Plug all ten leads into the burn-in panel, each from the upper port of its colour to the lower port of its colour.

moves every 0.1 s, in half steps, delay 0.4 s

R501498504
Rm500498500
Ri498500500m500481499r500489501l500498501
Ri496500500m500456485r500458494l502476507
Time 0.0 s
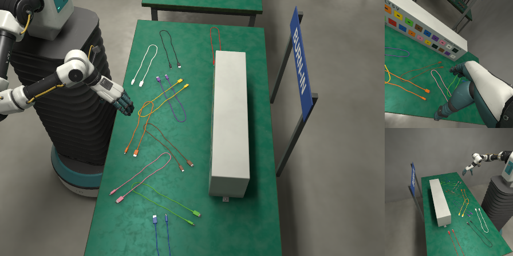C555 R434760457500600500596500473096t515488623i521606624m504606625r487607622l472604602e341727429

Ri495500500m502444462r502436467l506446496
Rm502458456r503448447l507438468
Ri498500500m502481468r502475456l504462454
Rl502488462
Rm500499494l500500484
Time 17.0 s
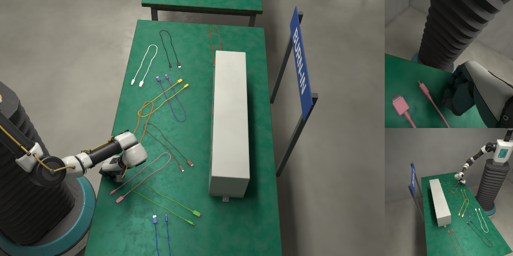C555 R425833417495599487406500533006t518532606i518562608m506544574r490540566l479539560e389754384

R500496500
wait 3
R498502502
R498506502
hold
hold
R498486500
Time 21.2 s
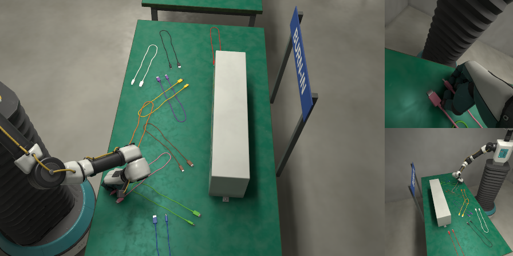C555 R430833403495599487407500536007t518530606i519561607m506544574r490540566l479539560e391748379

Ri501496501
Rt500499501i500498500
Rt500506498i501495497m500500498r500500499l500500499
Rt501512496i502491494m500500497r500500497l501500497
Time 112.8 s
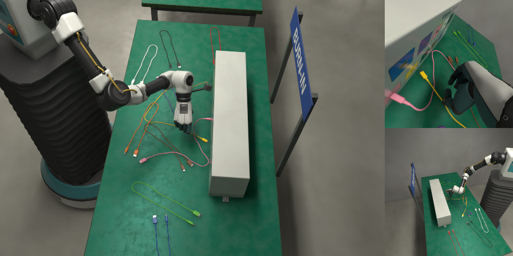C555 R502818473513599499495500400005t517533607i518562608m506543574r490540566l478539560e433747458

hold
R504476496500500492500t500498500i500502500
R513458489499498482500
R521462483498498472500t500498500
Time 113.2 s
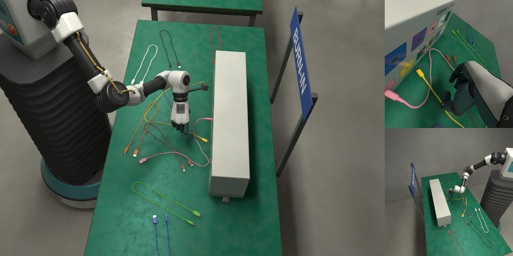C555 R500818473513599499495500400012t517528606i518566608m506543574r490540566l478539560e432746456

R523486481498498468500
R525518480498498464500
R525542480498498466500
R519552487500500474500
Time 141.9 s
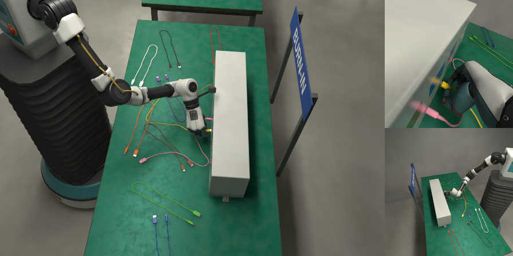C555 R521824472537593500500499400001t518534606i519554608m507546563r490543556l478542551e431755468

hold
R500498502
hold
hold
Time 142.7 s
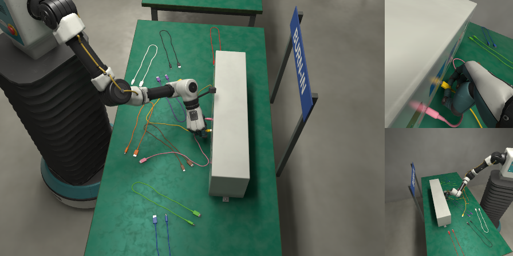C555 R521824472537593500500499400001t518534606i519554608m507546563r490543556l478542551e431756469

R498490504
R498488504500500498500
R498486502500502498500t502513492i504482488
R500486504500502496500t502515490i504481486
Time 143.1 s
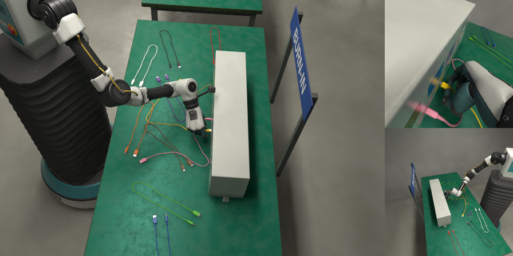C555 R521823472539592499499500400001t518534606i519554608m507546563r490543556l478542551e431755468

R500488504
hold
hold
hold
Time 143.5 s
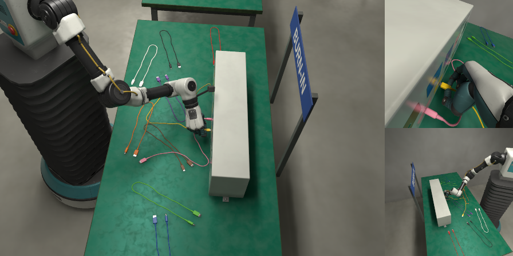C555 R521822472540592499498499400001t518534606i519554608m507546563r490543556l478542551e431755467

Rt501511493i503483489r500500499
R498500500500502502500t501506496i503487492m500500498r500501498l500500499
R498504500500504502500t501504497i502489494m500500499r500500499
R498508500500506502500
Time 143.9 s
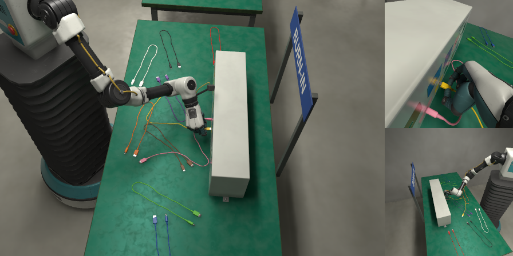C555 R521821472541591499498499400001t519534606i519554608m507546563r490543556l478542551e431755466

R498508500500506500500m500500501
R498504500500506500500
R500500502
R502496502
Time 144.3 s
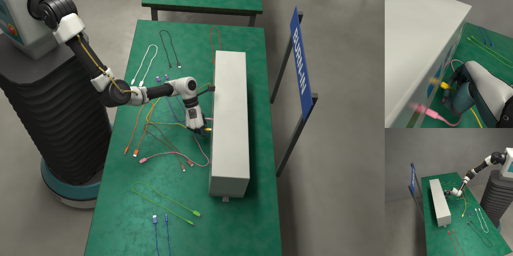C555 R521822472540592498496499400002t519533607i519555608m507546561r490544555l477542550e431755467

R504496500
R504496500t499506496i503488492r500500501l501500501
Rt500508495i503486491
Rt500510494i503485489
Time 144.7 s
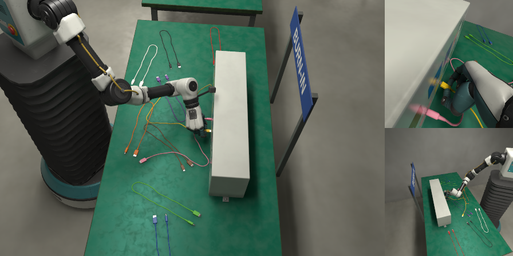C555 R521823472540592497493500400002t520533607i519555609m507546562r490543555l477542550e431756469

Rt501512493i504483488
Rt501514491i504482486
Rt502519488i505478483
R500496502498498500500t502523485i506475479
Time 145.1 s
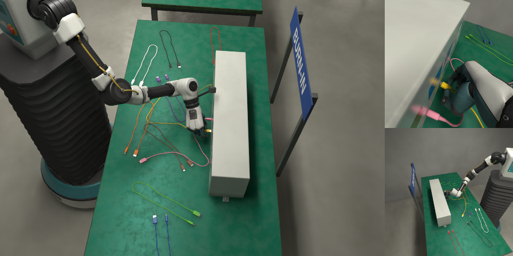C555 R521823472540592497493500400002t519533607i519555608m507546562r490543556l478542551e432756470

R498496502498496500500t503523484i507475478
R496496504500496500500
R494496504500496498500t502522485i506476480
Rt501517489i505479484m500500499r500500499l500500499
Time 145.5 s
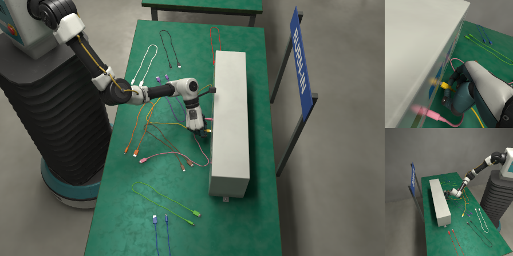C555 R521823472540592497493500400001t519534606i519554608m507546562r490543556l478542551e432756470

R496496502500498500500t500513492i504482488m500500498r499501498
Rt500509494i503486491
Rt500508494m499500500r500500499
Rm500500501
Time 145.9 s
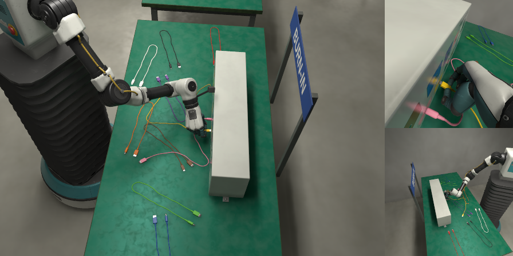C555 R521823472541591498496499400001t519534606i519554608m507546562r490543556l478542551e431756469

hold
R500494500500496502500
R500494500500494504500
R500494502500492504500t499509494m500500501r500500501l501500501
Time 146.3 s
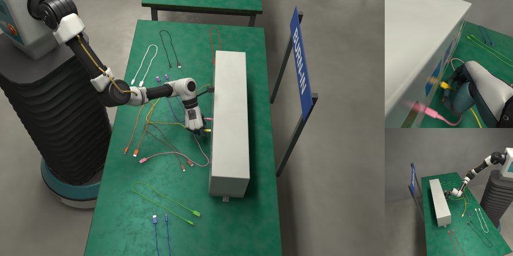C555 R520823472541591498496499400002t519534606i519554608m506546561r490544555l478542550e431756468

R498494504500494504500
hold
hold
hold
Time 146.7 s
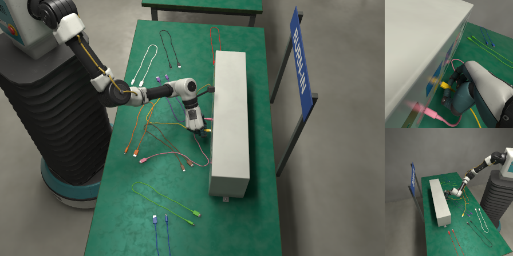C555 R520823472539592499499499400002t519534606i519554608m507546562r490544555l478542550e431755467

hold
R500498502
R502498500
R504496500
R504496502
R504496502
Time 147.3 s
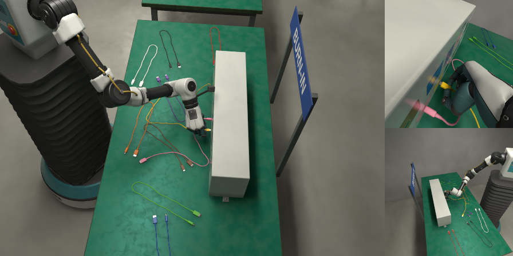C555 R520823472538593500501499400002t519533606i519554608m507546562r490544556l478542551e431755466

Rt501512492i504483488
Rt501515491i504481486
Rt502517489i505479484
Rt502520487i506477481
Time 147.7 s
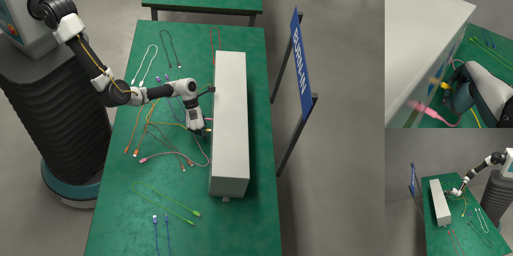C555 R521823472538593500501499400002t518534606i519555608m507546562r490544556l478542551e431755467

R500496502t503523484i507474478
R496496502
R494494504
R496492504500500502500t502521485i506475479
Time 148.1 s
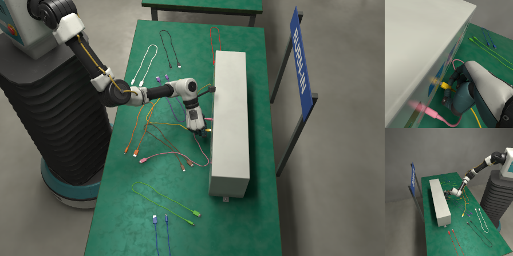C555 R521823472538593500501499400001t518534606i519554608m507546562r490544556l478542551e431755467

R498490504500500504500t501517489i505478483m500500499r500500499l500500499
Rt500513492i504481487m500500498r499501498
R500496502t500508494i503485490
Ri503485490m499500500r499500500
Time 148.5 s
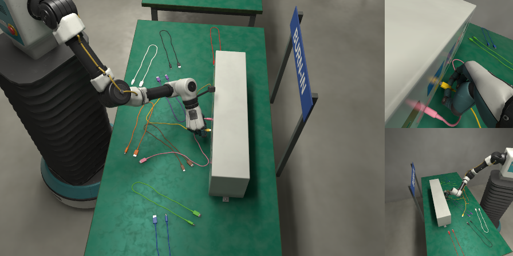C555 R521823472538593500501499400001t519534606i519554608m507546562r490544556l478542551e431755467

Rt500508494m500500501l500500501
R498496502
hold
hold
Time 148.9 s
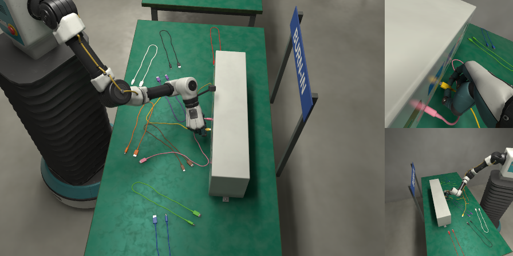C555 R520822472536593500501499400001t518534606i519555608m507546561r490544555l478542550e432754467

hold
hold
R498496502
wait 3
R498496500
hold
R500496500
hold
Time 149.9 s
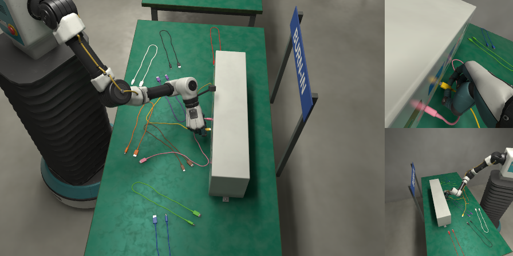C555 R520822472536593500501499400002t518534606i519554608m507546562r489544555l477542550e431754467

hold
hold
hold
hold
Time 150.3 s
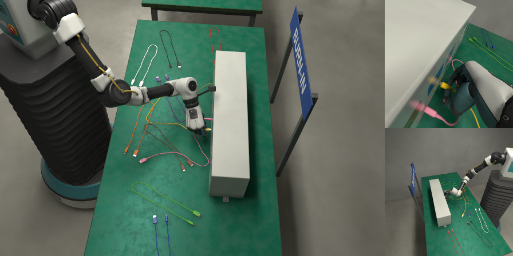C555 R521822472536593500501499400002t518534606i519554608m507546562r489544555l477542550e432754466

R502496500
R504496500
R504496502
Rt502512493i504483488m500499501r501500501
Rt502514491i504481485
Rt502517489i505479483
Rt503520487i506477481
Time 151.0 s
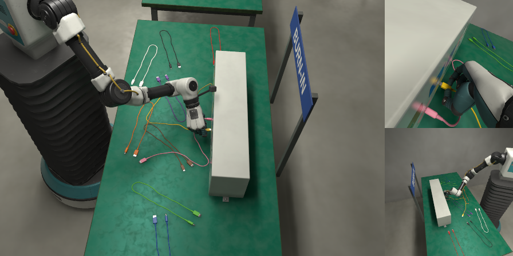C555 R521822472536593500501499400001t518534606i519554608m507546562r489544555l477542550e432754467

R502496502500500494500t503523484i506475477
R502496502499500484500i506475478
R502496502499500476500
R500496502498498472500t504522485
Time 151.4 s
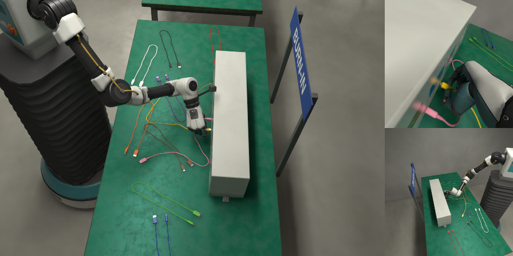C555 R521822472536593500501499400001t518534606i519554608m507545563r490544556l478542551e432754467

R500496502498498472500
R500498502498500472500
R500498502500500474500t503520487i506476481r499500499
R500498502500500474500
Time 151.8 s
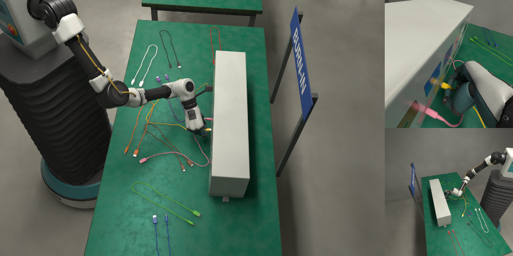C555 R521822472547589499501499400000t517535606i519555608m507545563r490544556l478542551e430755466

R500498502499500478500t502515490i505479485m500501499l501500499
R498498502t501511493i504483488m500501498r500501498l500500499
Rt500508495i503485491r500500499
Rm499500500
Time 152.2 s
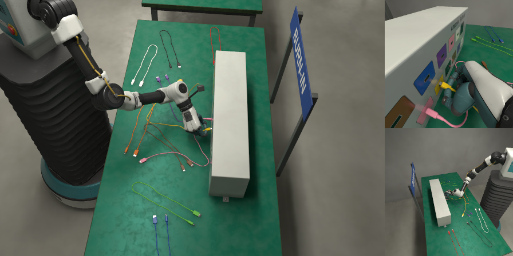C555 R522822472562578499501498400000t519534606i519554608m507545563r490544556l478542551e425758465

hold
Ri503485490m500500501r500500501l501500501
R496496502500500506500
R494496502499500512500
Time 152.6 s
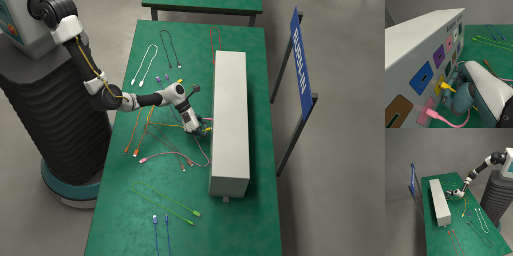C555 R522822472568573499501498400002t519534607i519554608m507546561r490544554l477542550e423759465

R496496502501500522500
R496496502500500528500
R498496504502500530500t501510494i503484489m500499501
R498496504502500530500t501509494i503485490
